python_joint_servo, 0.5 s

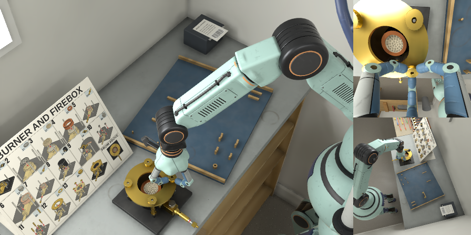R joints -44 35 94 -5 46 165, 380 377 100, 0 1 -100, -47 -88 0, 21, tips 0 -19 132, 16 9 132, -16 9 132. Torso joints 308. Base. Camera -48 901 1229, 39 -49 -78, -79 -61 0
arm.servo_j([-0.771, 0.618, 1.643, -0.084, 0.811, 2.887])
arm.gripper.move(0.021)
arm.move_thumb(0.000, -0.019, 0.132)
arm.move_index(0.016, 0.009, 0.132)
arm.move_middle(-0.016, 0.009, 0.132)
torso.move(0.308)
base.move(0.000, 0.000, 0.000)

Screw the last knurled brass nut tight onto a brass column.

arm.servo_j([-0.771, 0.619, 1.642, -0.083, 0.813, 2.668])
arm.gripper.move(0.026)
arm.move_thumb(0.000, -0.021, 0.132)
arm.move_index(0.017, 0.010, 0.132)
arm.move_middle(-0.018, 0.011, 0.132)
